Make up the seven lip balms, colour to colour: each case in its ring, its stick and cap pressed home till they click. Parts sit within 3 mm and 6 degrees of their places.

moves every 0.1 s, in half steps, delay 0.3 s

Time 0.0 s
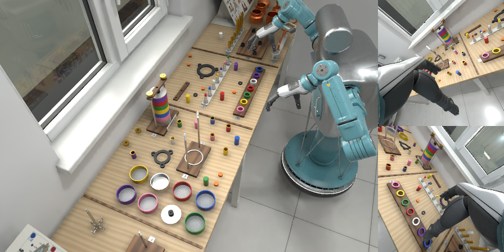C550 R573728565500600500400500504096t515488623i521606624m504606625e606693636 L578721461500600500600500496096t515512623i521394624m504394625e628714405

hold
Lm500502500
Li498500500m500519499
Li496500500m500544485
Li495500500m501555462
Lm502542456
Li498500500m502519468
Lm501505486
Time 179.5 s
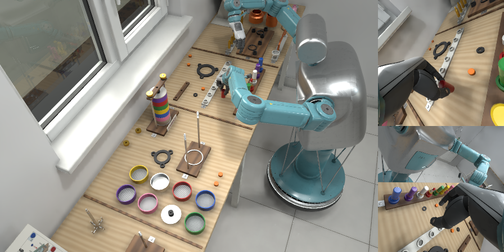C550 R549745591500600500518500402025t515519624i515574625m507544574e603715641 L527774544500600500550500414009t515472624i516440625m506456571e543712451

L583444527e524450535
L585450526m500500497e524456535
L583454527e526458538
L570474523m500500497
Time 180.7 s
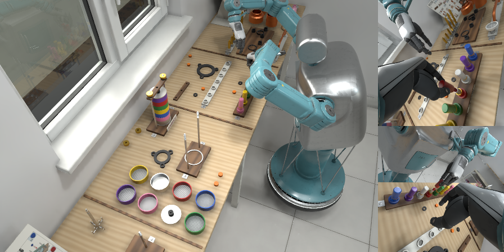C550 R549745591500600500518500402025t515519624i515574625m507544574e603715641 L563753555500600500550500414009t515471624i515440625m506455563e553692465

L496524505
L497532504
L500532500
L502532499
L500530500e498506510
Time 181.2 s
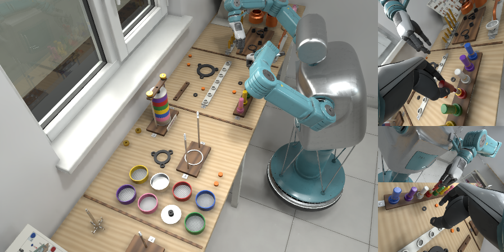C550 R549745591500600500518500402025t515519624i515574625m507544574e603715641 L563756556500600500550500414009t515471624i515440625m506455563e552693466

L500520500
hold
hold
hold
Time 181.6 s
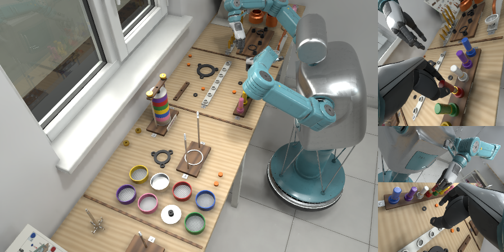C550 R549745591500600500518500402025t515519624i515574625m507544574e603715641 L563763556500600500550500414009t515471624i515440625m506455563e551696467

L500512500t503472489i505527487m500500501
L500522500t506457478i509541475
L500524500t507451471i511545468
L500520500t507451471i510546467
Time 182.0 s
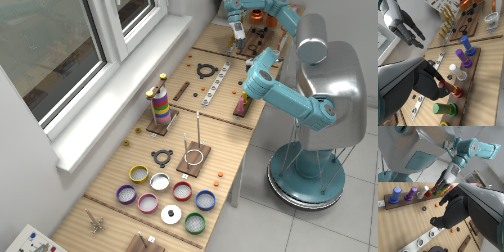C550 R549745591500600500518499402025t515519624i515574625m507544574e603715641 L563764556500600500550500414009t515471624i515440625m506455563e551696468

L500520500i511547467m500500499
L500524500t507454472i511548466
L497528499t508456474i512550465
L497530499t507456473i511550466
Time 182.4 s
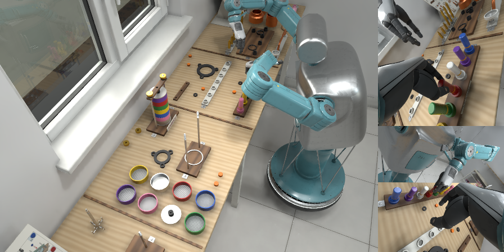C550 R549745591500600500518500402025t515519624i515574625m507544574e603715641 L563767556500600501550501414006t515468623i516438625m506455564e550698468

hold
hold
hold
hold
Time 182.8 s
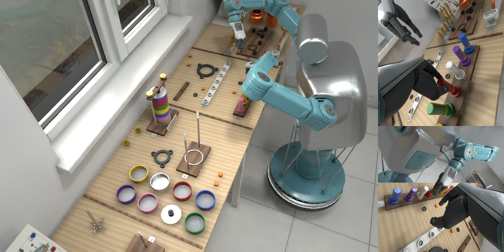C550 R550745591500600500518500402025t515519624i515574625m507544574e603715641 L563768556500600501550501414005t514466622i515436625m506455563e549699469

L497508499t506466483i508542478
L499500498t502488496i502516495
L499500498t500501500i500499500
Lt500501500
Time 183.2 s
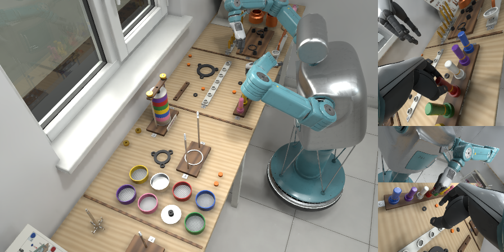C550 R549745591500600500518500402025t515519624i515574625m507544574e603715641 L563769556500600501550501414004t513465622i516435625m506455563e549699469

L499502498t500501500i500498500
L499498498t500501500i500498500
L500482500500502500500t501506500i500495500m500500502
L499462498500504500500t502513501i500490499m500501506
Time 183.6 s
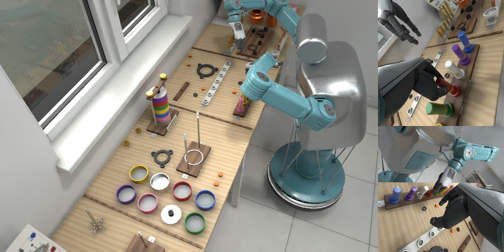C550 R549745591500600500518500402025t515519624i515574625m507544574e603715641 L563769556500600500550500414008t513468622i515433626m506455563e549699469

L493446486500506500500i500493500e511474470
L484442468500506500500i500497500m500500506
L473452442500506500500t501503501i500501500m500500506
L462468421500506500500m500500505
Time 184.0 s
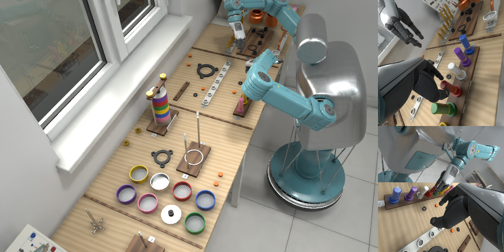C550 R549745592500600499518499402025t515519624i515574625m507544574e603715641 L563764555500600500549500413020t514476623i515426625m506456566e550698467

L458480409t500500501
L457482407498504501500e512516395
L458482409498506501500m500500501e518520399
L458482409499506498500e522528401
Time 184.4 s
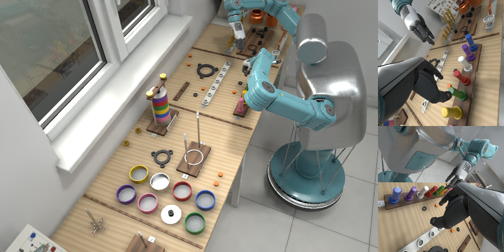C550 R549745591500600499518499402025t515519624i515574625m507544574e603715641 L556755542500600501545501411025t515481624i515426625m506456573e551695452

L458484409499506498500e526532406
L458484409498506501500
L456484408498504501500
L456484408498504501500
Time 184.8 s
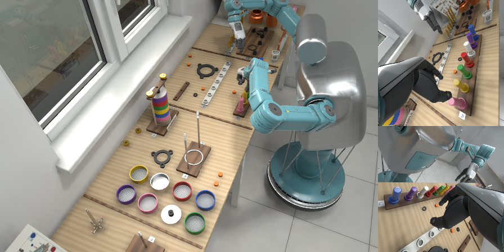C550 R549745591500600499518499402025t515519624i515574625m507544574e603715642 L547751522500600501541501409025t515481625i515426625m506456574e554700429

L458484409497506499500
L460484413497506499500e537528445
L466486425500506500500e533522459
L474490444e524514472
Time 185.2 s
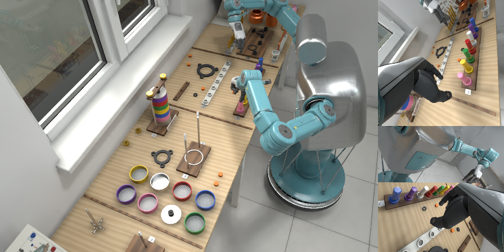C550 R549745591500600499518499402025t515519624i515574625m507544574e603715642 L538747503500600500538500408025t515481625i515426625m506456574e561709412

L485496470498502501500
L495498489
hold
hold
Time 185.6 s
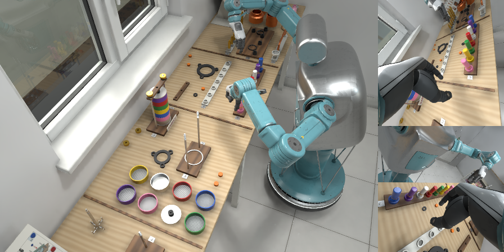C550 R549745591500600499518499402025t515519624i515574625m507544574e603715642 L531745489500600501535501406025t515481625i515426625m506456574e567714403

hold
hold
hold
hold
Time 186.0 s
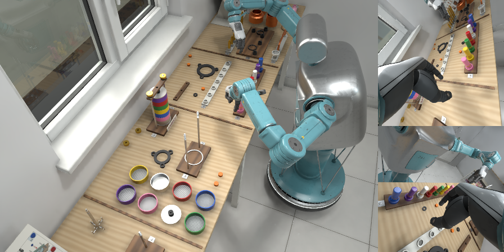C550 R549745591500600500518499402025t515519624i515574625m507544574e603715641 L531744488500600500535500406025t515481625i515426625m506456574e568714402

hold
hold
hold
hold
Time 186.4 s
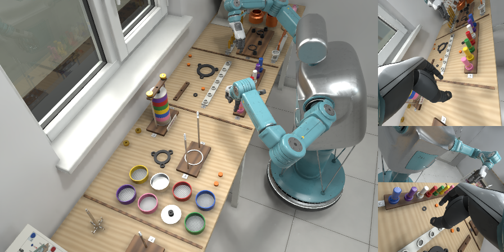C550 R549745591500600500518500402025t515519624i515574625m507544574e603715641 L531744488499600500535500406025t515481625i515426625m506456574e568714402

done
